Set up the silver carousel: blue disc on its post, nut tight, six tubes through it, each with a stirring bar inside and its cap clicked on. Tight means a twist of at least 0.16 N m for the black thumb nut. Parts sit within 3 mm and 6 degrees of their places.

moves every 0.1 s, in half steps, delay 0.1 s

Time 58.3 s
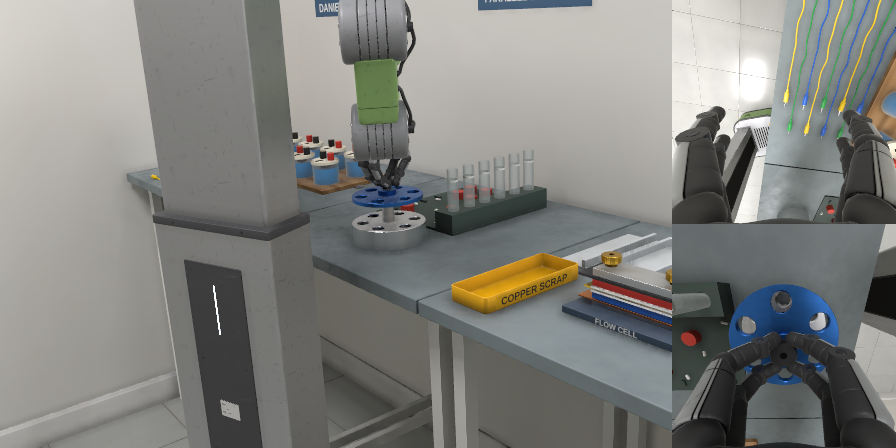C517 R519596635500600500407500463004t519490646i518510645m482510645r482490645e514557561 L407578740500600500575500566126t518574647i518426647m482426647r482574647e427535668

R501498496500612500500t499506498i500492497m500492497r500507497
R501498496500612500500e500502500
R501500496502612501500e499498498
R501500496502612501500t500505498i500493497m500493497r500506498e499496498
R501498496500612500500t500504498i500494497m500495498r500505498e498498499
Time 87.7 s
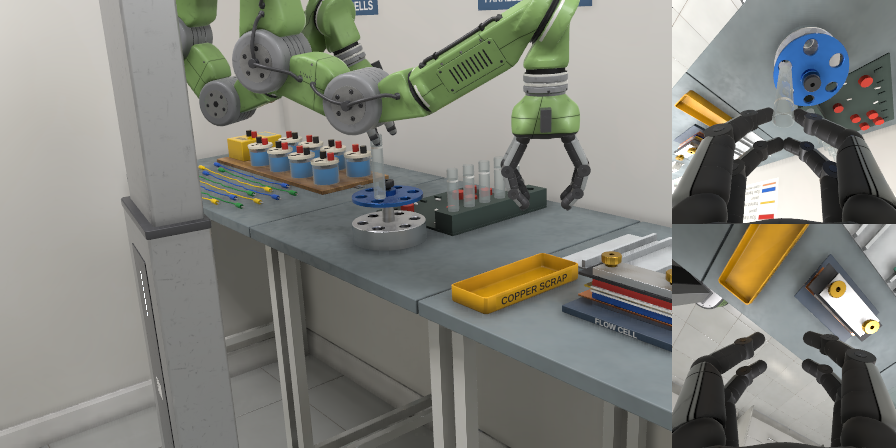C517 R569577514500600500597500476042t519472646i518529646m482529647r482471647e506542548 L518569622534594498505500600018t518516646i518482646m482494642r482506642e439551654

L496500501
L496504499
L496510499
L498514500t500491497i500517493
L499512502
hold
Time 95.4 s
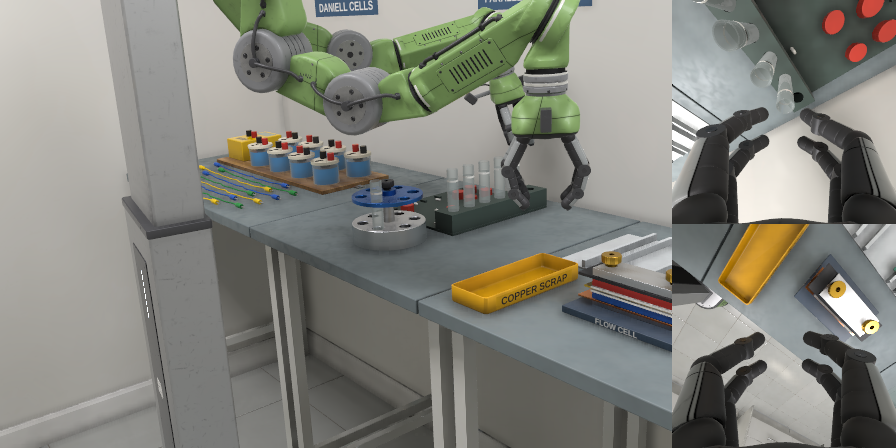C517 R569577514500600500597500476042t519472646i518529646m482529647r482471647e506542548 L597588667525597498506500600034t518525647i518475646m482475647r482525646e504531661

hold
hold
hold
Lt500503500i500497500m500497500r500503501
Lt500504500i500496500r500504501
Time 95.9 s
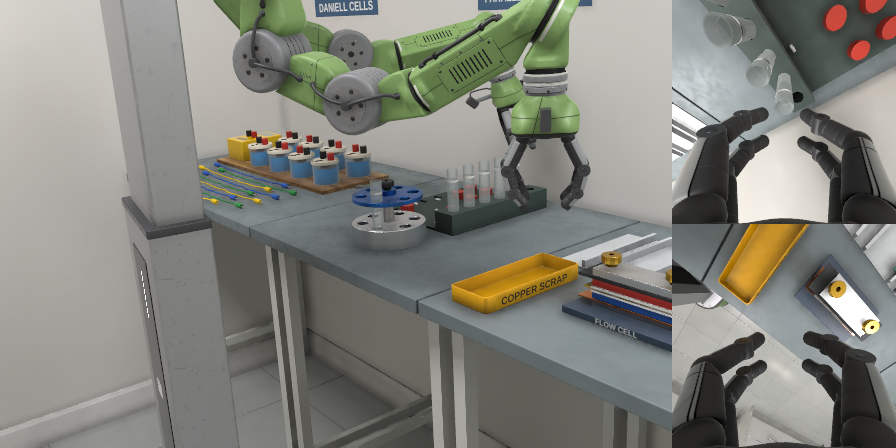C517 R569577514500600500597500476042t519472646i518529646m482529647r482471647e506542548 L597589667526597499506500600036t518526647i518474646m482474647r482525646e504532661

Lm500497500r500504500
hold
hold
hold
L496512501t500497500i500502500m500503500r500497500
L494524501t500492500i500508500m500509500r500492500
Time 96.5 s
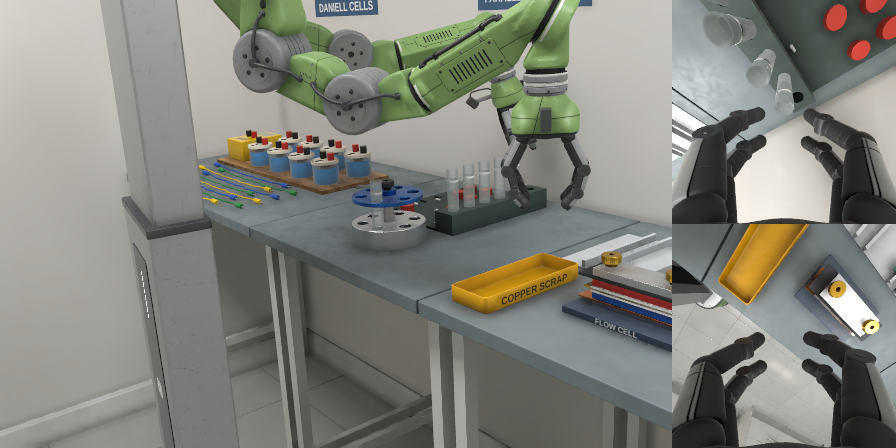C517 R569577514500600500597500476042t519472646i518529646m482529647r482471647e506542548 L597590667526597499506500600041t518528647i518471646m482472647r482529646e503532661

L494528501t500488500i500512500m500513500r500488500
L496520501t500488500i500512500m500512500r500488500
L496512501t500495500i500505500m500506500r500495500
L496506501t500500499i500499500m500504500r500495500
L496504501500498500500t500495498i500507498m500506498r500496498
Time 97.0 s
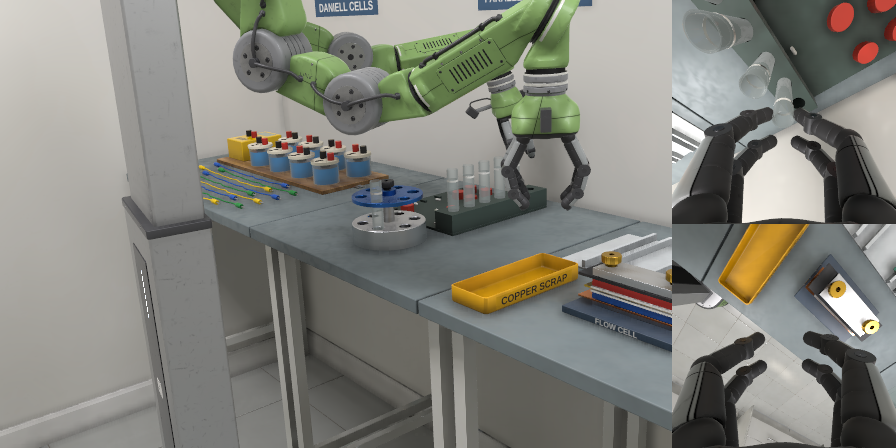C517 R569577514500600500597500476042t519472646i518529646m482529647r482471647e506542548 L596595667526597499506500600021t518518647i518480647m482485647r482516647e503533661

Lt500491497i500514495m500511495r500490496
L496500501500496498500t500487496i500519493m500515493r500486494
L496496501m500511495
L496484501500498500500
L498468500
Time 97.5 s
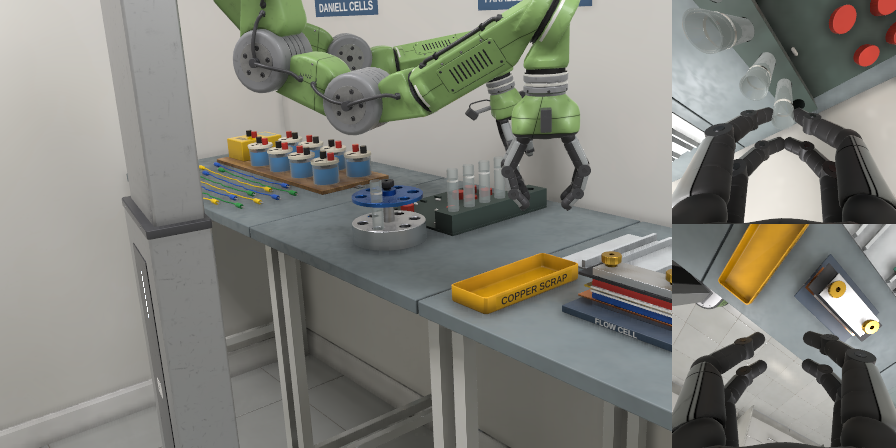C517 R569577514500600500597500476042t519472646i518529646m482529647r482471647e506542548 L596594667526597499504500600018t518516647i518482646m482495643r482507643e503533661

L498450500
L496436501
L496420501
L496408501
L494398500
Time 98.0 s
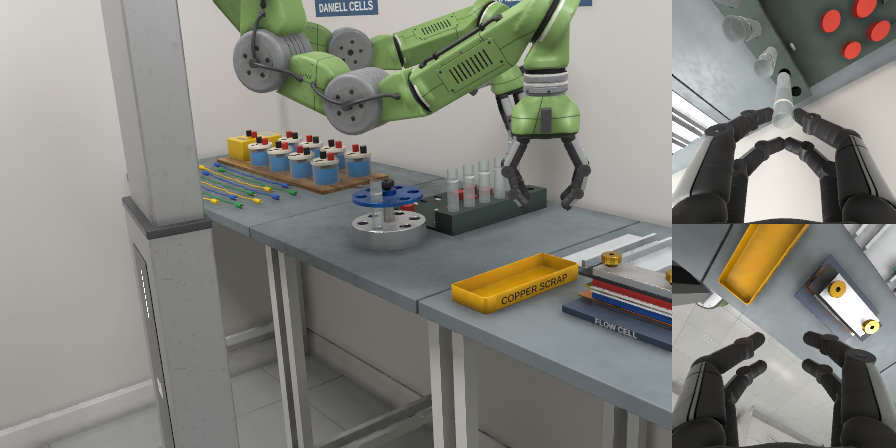C517 R569577514500600500597500476042t519472646i518529646m482529647r482471647e506542548 L596576667526596499504500600018t518516647i518482646m482495643r482507643e504529661

L486396495
L461410477
L434432459e464498480
L415456447
L407470443
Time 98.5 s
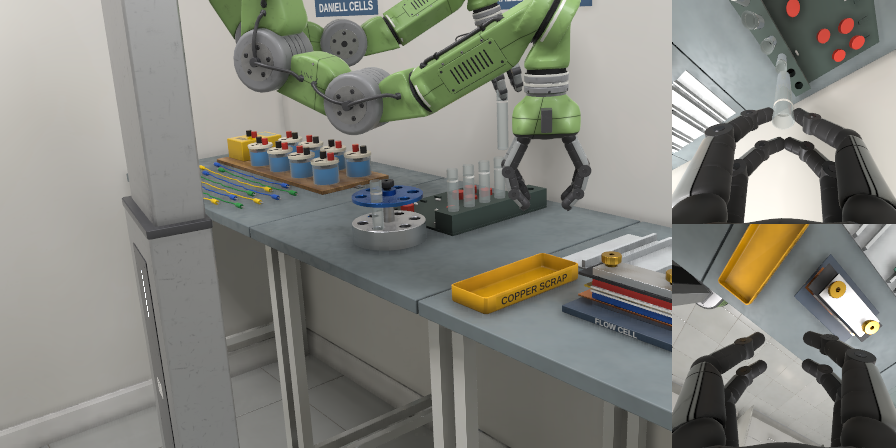C517 R569577514499600500597501476042t519472646i518529646m482529647r482471647e506542548 L587557661527596499504500600018t518516647i518482646m482495643r482507643e500526658

L405486439500502502500
L405492439
L405500439
L405504439
L405510439
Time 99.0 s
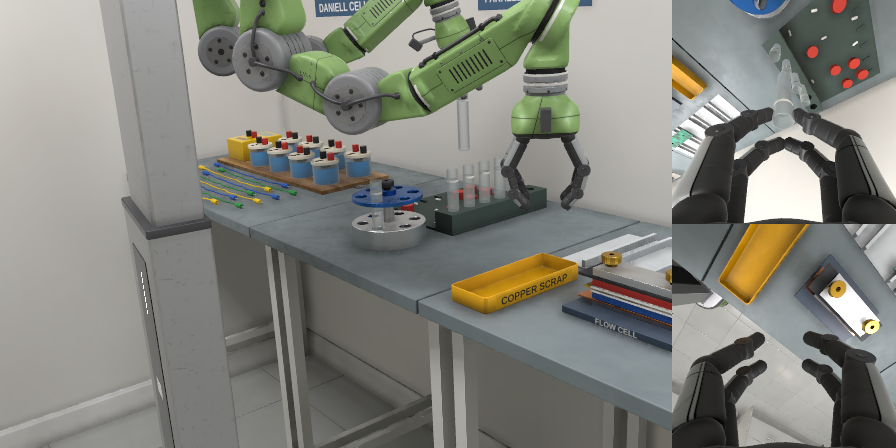C517 R569577514499600500597501476042t519472646i518529646m482529647r482471647e506542548 L561554643527596499504499600018t518516647i518482646m482495643r482507643e478534650

L405514439499502502500e420510487
L407522441e421514491
L410528444e428520493
L420534450e437524497
L432538459
